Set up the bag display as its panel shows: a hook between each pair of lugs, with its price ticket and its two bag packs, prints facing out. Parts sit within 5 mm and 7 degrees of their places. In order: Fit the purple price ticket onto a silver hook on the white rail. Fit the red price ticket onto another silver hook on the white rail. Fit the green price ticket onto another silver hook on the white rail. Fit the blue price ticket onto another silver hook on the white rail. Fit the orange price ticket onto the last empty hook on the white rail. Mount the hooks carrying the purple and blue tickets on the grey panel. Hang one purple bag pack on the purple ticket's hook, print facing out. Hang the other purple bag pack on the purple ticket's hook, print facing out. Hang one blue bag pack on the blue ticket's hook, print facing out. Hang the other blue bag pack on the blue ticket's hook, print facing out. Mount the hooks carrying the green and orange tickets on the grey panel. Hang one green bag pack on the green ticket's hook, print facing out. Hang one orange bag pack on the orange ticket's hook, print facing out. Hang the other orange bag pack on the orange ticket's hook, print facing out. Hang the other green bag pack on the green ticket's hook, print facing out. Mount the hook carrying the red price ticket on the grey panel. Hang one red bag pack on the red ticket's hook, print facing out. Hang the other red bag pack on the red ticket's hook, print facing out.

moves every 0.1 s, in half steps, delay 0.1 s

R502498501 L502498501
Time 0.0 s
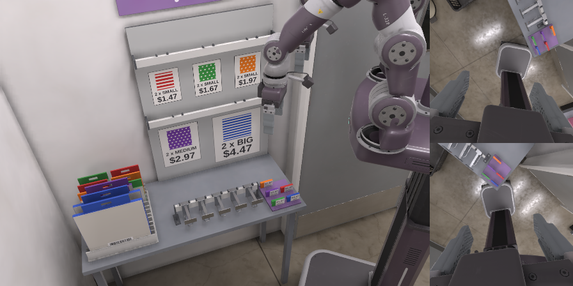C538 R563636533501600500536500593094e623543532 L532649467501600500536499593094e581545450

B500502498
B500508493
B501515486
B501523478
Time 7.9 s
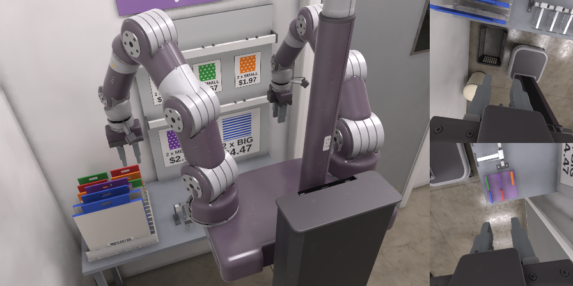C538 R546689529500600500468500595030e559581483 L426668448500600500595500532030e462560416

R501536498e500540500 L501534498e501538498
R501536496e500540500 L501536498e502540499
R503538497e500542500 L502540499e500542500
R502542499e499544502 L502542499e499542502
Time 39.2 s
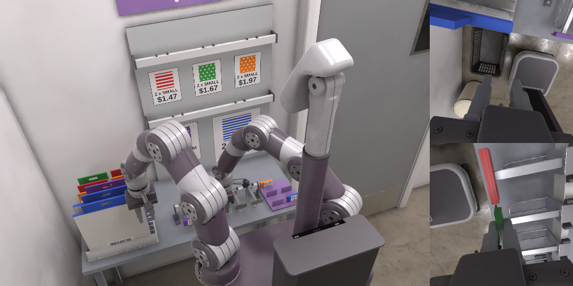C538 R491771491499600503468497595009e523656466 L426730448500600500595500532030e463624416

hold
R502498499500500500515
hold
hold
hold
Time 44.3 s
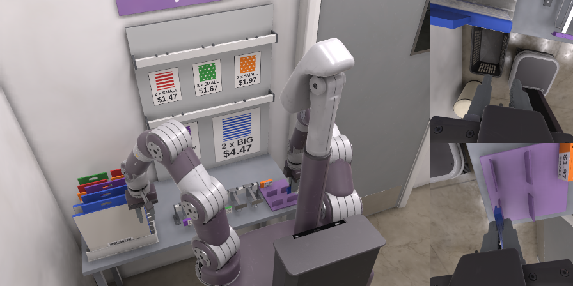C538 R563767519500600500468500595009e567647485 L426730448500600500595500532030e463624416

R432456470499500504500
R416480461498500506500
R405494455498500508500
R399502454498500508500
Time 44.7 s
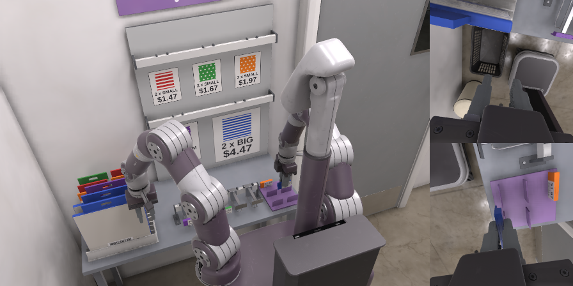C538 R550760514498600500468500595009e561642479 L426730448500600500595500532030e463624416

R395502453498500508500
R396502451500498508500
R398502451500498508500e441502481 Le500502500
R403502455498500508500
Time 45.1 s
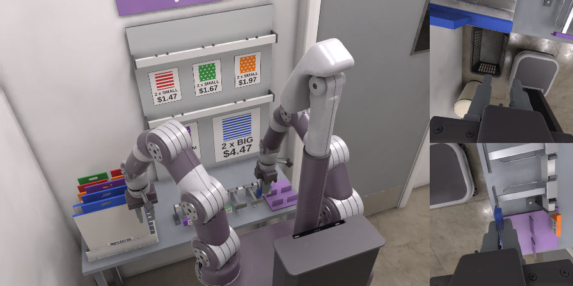C538 R529760504493600499468499595009e550642474 L426730449500600500595500532030e463624416

R412502460498500508500
R436502471
R460500480498500506500
R482500491
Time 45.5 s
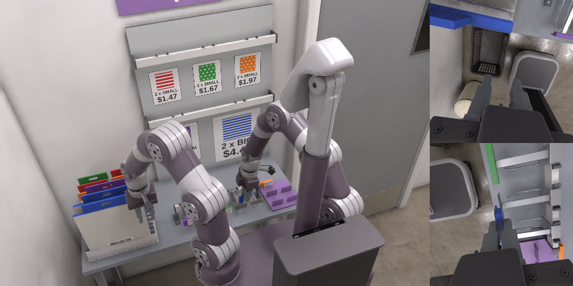C538 R510761497490599498468498595009e539644470 L426730448500600500595500532030e463624416

R495500496
hold
hold
R502510499502498501500
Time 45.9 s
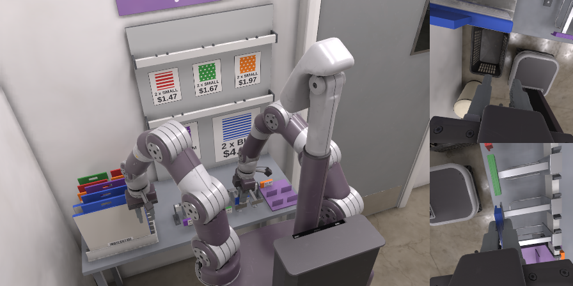C538 R508761496488599498468498595009e538644470 L426730448500600500595500532030e463624416

R504520499
R504524501502500501500
R501520504
R497514503
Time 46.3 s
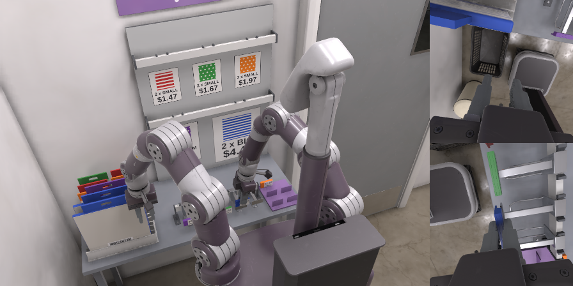C538 R509765496488599499467497595009e537647472 L426730448500600500595500532030e463624416

R496510499
R495506496
R495502496503500497500
R497500497502500492500
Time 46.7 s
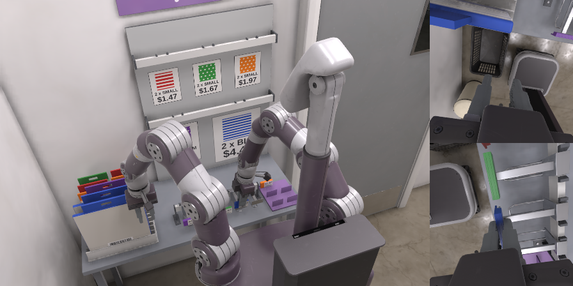C538 R508767496488599499467497595009e536649472 L426730448500600500595500532030e463624416

R499500496503500490500
R501502496503500490500
R501504496502500492500
R501504498502500492500
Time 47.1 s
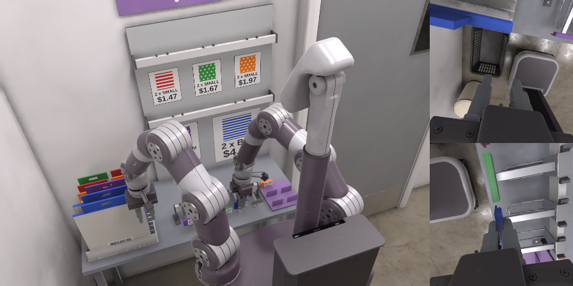C538 R507768496495600502467497594009e533649471 L426730449500600500595500532030e463624416

R501506498502500492500
R502512499
R504514499
R504510499
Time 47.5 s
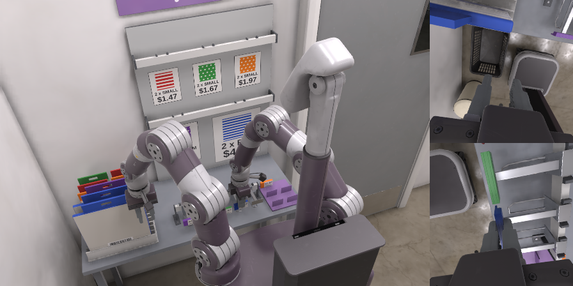C538 R507770496500600503467497595009e531651471 L426730448500600500595500532030e463624416

hold
hold
hold
R502498499500500500515
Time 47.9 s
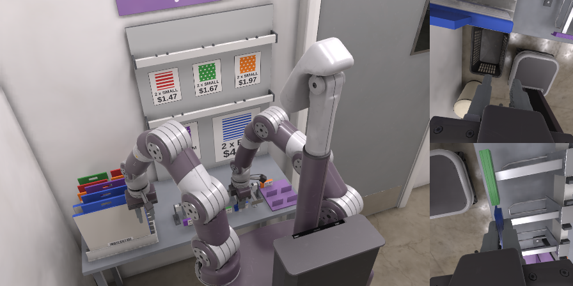C538 R507771496499600503467497595009e531652471 L426730448500600500595500532030e463624416

hold
R502498499
hold
R502492499
R502480499
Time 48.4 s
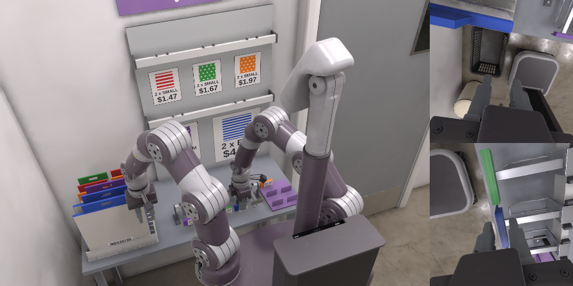C538 R508771496500600503467497595024e531651471 L426730448500600500595500532030e463624416

R505464504
R509452511
R518448524500500500506
R530454540
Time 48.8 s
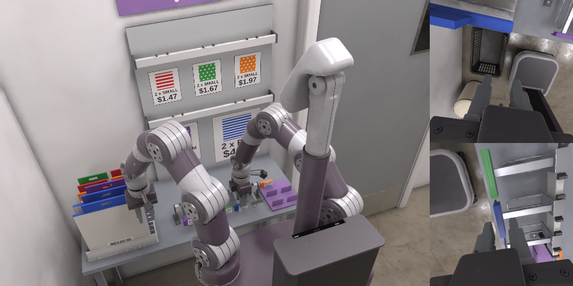C538 R509763498499600503468497595024e535645470 L426730448500600500595500532030e463624416

R539458557498500499500
R548456572
R555456581498502499500
R558460586
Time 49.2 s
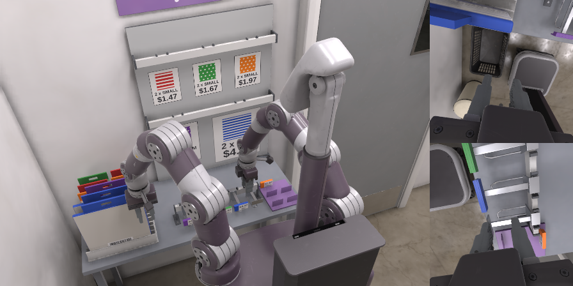C538 R517754511499600502467498595030e544642474 L426730449500600500595500532030e463624416

R560480586499500498500
R558508586499500498500
R554538580
R547566568
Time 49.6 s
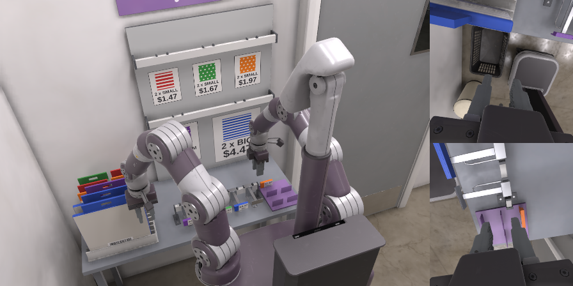C538 R529752529500600500468500595030e551649484 L426730448500600500595500532030e463624416

R538580555
R529582544501502498500
R521570533
R515548521502500501500
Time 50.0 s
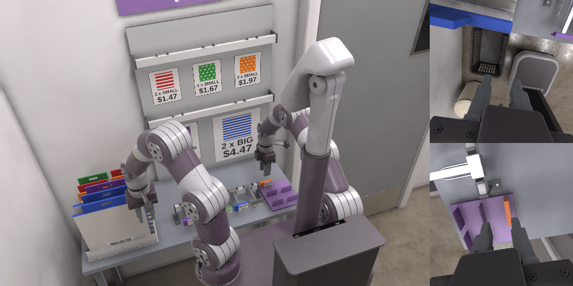C538 R536766539500600499468501595030e553660492 L426730449500600500595500532030e463624416

R509526511
hold
hold
hold
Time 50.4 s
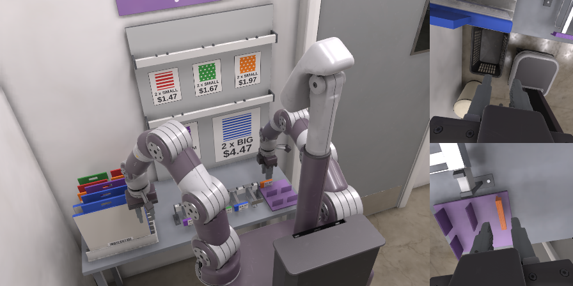C538 R538773542500600499468500595030e554667495 L426730448500600500595500532030e463624415

hold
hold
R499500498
hold
hold
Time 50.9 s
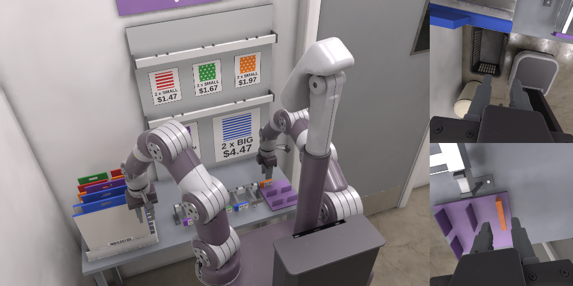C538 R538773542500600500468500595030e554667495 L426730448500600500595500532030e463624416

hold
R501510498
R501522498
R502536501
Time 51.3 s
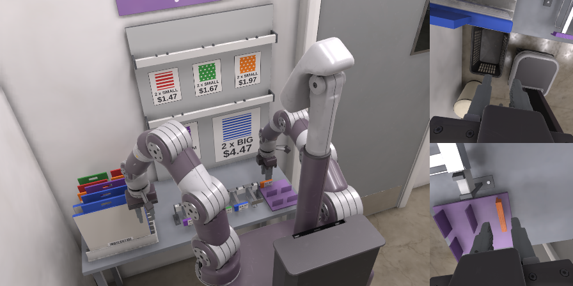C538 R538776542500600500468500595030e553668496 L426730448500600500595500532030e463624416

R502542501500500500500
R502540499
R501528498
R501514498
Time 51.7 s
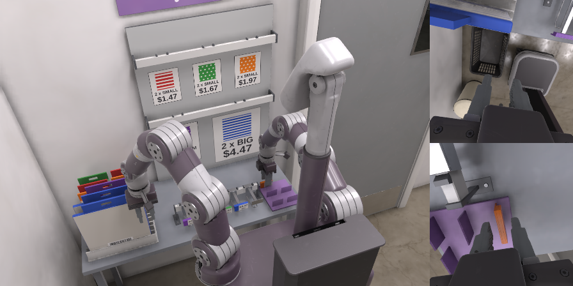C538 R538784542500600499468501595030e553675498 L426730449500600500595500532030e463624416

hold
hold
R501498498500500500477
hold
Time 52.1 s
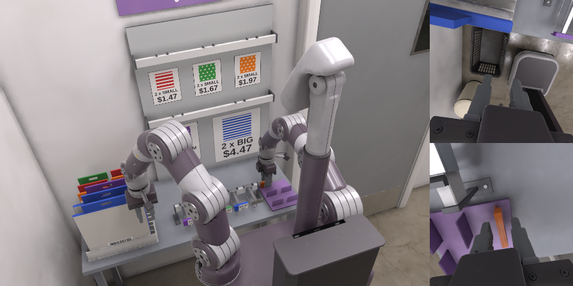C538 R538784542500600499468501595029e553675498 L426730448500600500595500532030e463624416

hold
hold
R502496499
R502486499
R502470501
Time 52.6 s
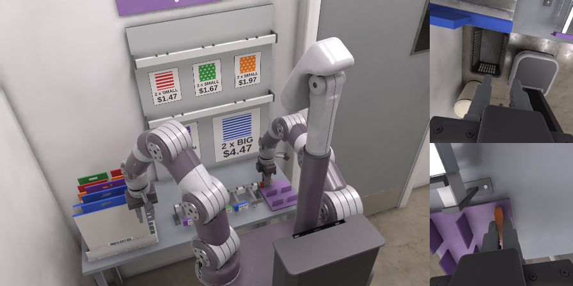C538 R538784542500600499468501595009e553675498 L426730448500600500595500532030e463624416

R501446498
R501424498
R501412498
R501408498
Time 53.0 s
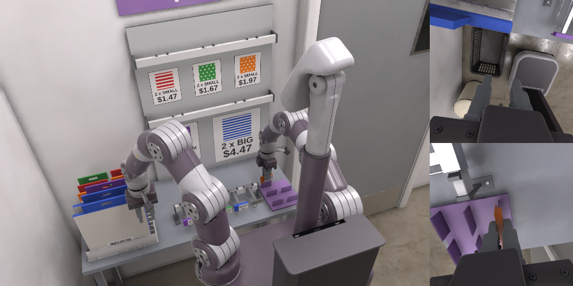C538 R538774542500600500468500595009e553667495 L426730449500600500595500532030e463624416

R501408498
R501406498
R499410489
R496422478499500502500
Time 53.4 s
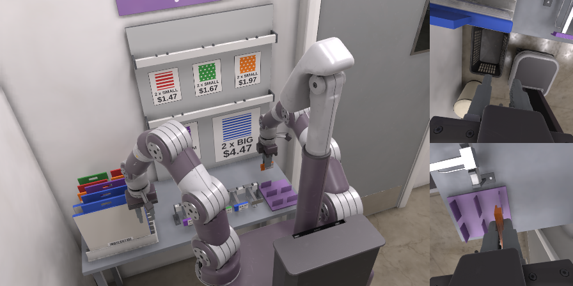C538 R538753542500600500468500595009e555652488 L426730449500600500595500532030e463624416

R488452455499500504500
R482484432498500506500
R478516419498498506500
R476536412498498508500
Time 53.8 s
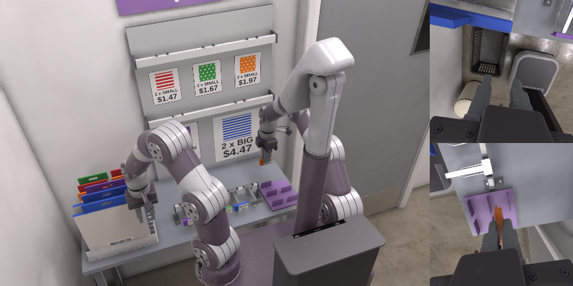C538 R534745532497600500468499595009e555643481 L426730448500600500595500532030e463624416

R475546407498500508500
R474548405497500510500
R476544412497498510500
R479540421498498508500
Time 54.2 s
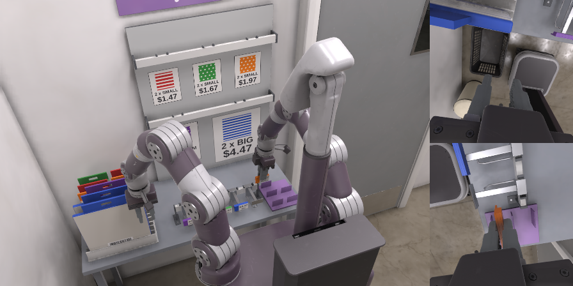C538 R529754515492600499468498595009e552641477 L426730448500600500595500532030e463624416

R486528442498500506500
R492518462
R497508482
hold
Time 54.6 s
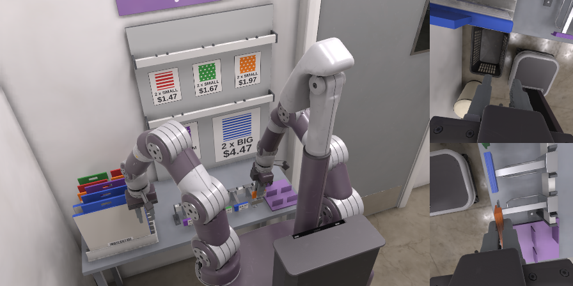C538 R526760502489599498468498595009e549642474 L426730448500600500595500532030e463624416

R501498498
hold
hold
R502508501
R502520501
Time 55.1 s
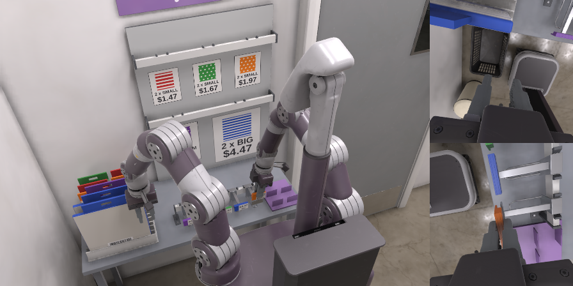C538 R525761502488599498468498595009e549642474 L426730448500600500595500532030e463624416

R499524502502500501500
R499520504
R498514501
R496510499
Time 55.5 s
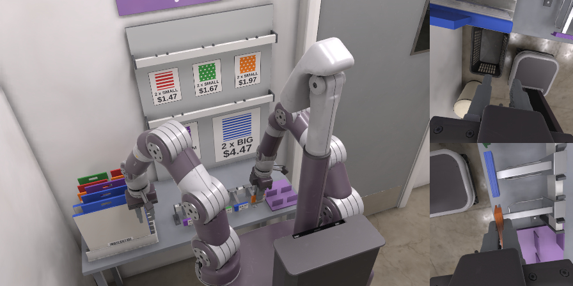C538 R525766502488599499467497595009e547646476 L426730449500600500595500532030e463624416

R495506496501500498500
R495504496501500496500
R497502497502500494500
R499502498504500493500
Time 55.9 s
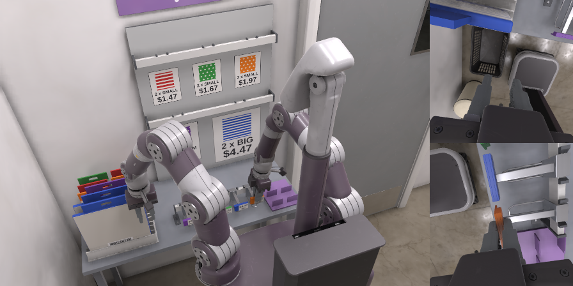C538 R524767502490600499467498595009e546647477 L426730448500600500595500532030e463624416

R499502496505500491500
R501502496503500490500
R501504498503500490500
R501506498502500492500
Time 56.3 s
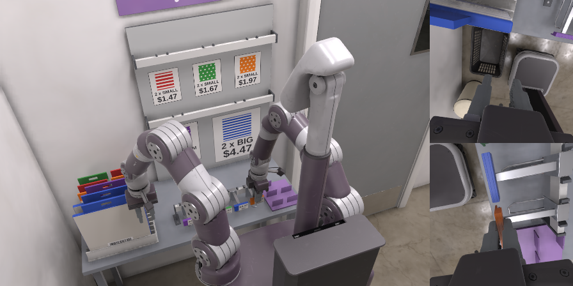C538 R524768502498600502468497595009e543647476 L426730449500600500595500532030e463624416

R502510501
R506514500
R506510500
hold
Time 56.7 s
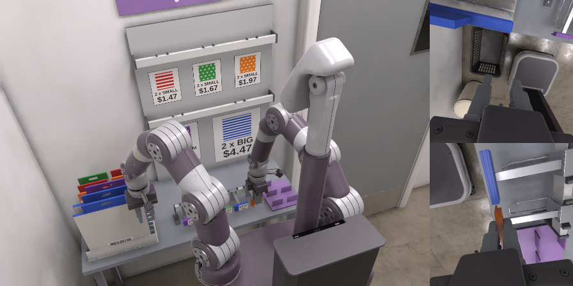C538 R524771502500600503468498595009e541649476 L426730448500600500595500532030e463624416

hold
R501498498
R501498498500500500515 L504498501
L508502509502500501500
R502496499 L513506520
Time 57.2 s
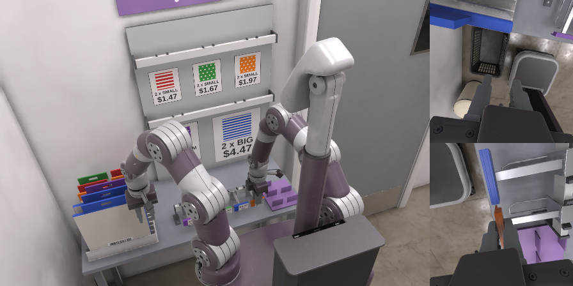C538 R524771502500600503468498595024e541650477 L426730449500600500595500532030e463624416

R502486501 L524512540504500501500
R502474501 L536518561508500502500
R500460500499504502500 L546524578510500503500
R496454499499510502506 L550528586510500503500
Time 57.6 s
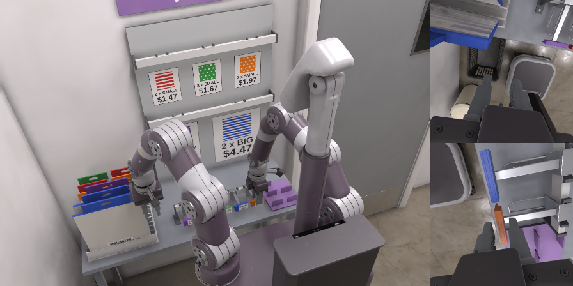C538 R524767502500600503468497595024e542646475 L431734459499600503595500532030e464626422

R491464504501520502500 L551528590510500503500
R488480505501528502500 L551530590510500503500
R484488506501534504500 L549538587510500503500
R484490506501536504500 L547548582510500503500
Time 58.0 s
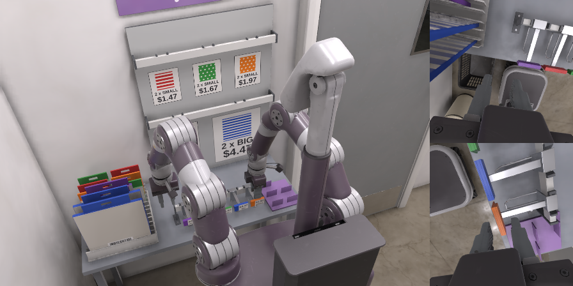C538 R523761503499600504480496598030e543643472 L441739475497600508595500532030e466630431

R484490506501538504500 L541562573510500501500
R482488505501538504500 L536574561510500501500
R482488505501538504500 L527578543
R481488507501536504500 L519574528
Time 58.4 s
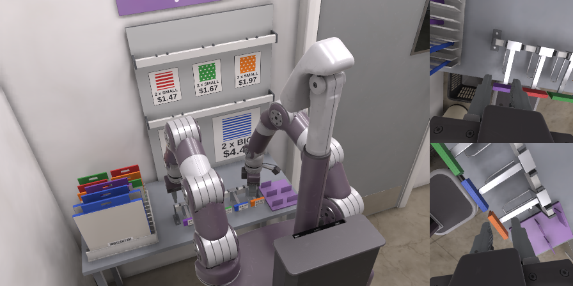C538 R518759505497600505511495599030e542642471 L450754491495599513595500532030e467642447

R481492507501536504500 L509556517504500501500
R484494506501538504500 L506534508
R484496506501538504500 L504514501
R484498506503538505500 L502502501
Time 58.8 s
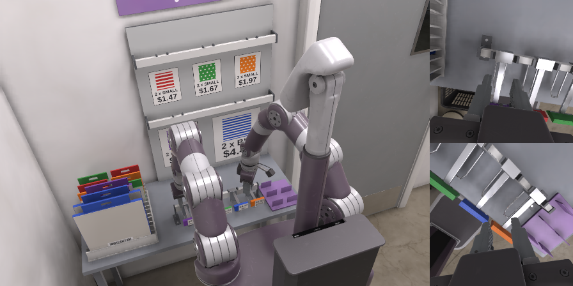C538 R515758506496600506535495594030e541643471 L452765495495599514595500532030e467648451

R482504505503538505500
R481508507501536504500
R483510508500536506500
R483512508502538507500
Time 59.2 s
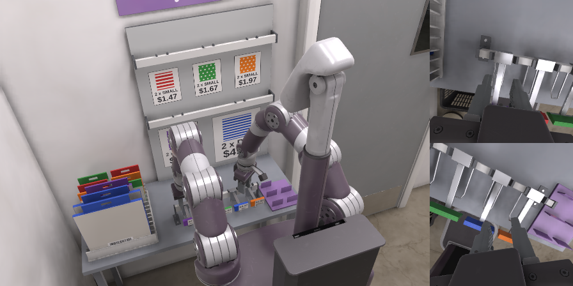C538 R511759508495599509559496580030e539644471 L452765495495599515595500532030e467649452

R484512506503538505500
R482512505501538504500
R482514505501538504500e481514509 Le500502500
R483514508503538505500
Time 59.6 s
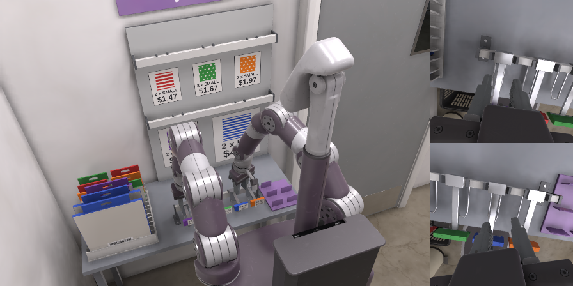C538 R506762510495599512582498558030e535648473 L452765495495599515595500532030e467649452

R486512506503534505500
R486510504501530504500
R491506504501522504500
R495504503501514502500
